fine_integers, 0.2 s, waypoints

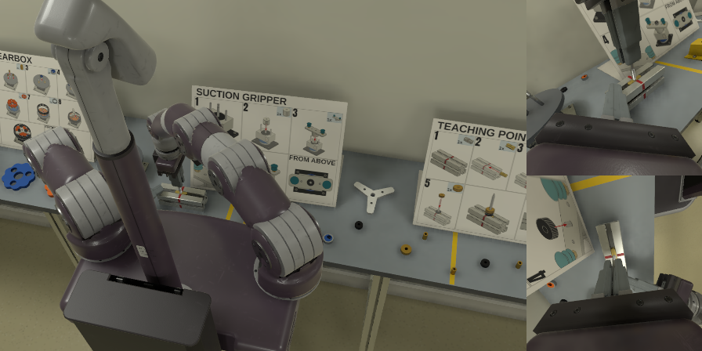R 417 200 100, 0 -1 -100, -100 2 0, 6. L 398 259 63, 85 -49 -20, -52 -71 -47, 0. Base. Camera -501 -326 1417, 59 18 -79, 24 -97 -5
41742,19971,10002,21929,-22406,64,625,39819,25870,6252,21147,-11862,19701,0,0,0,0

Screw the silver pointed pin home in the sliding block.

41777,19967,9933,15764,-27158,135,26,39882,25851,5616,21384,-11959,19383,0,8,-18,0
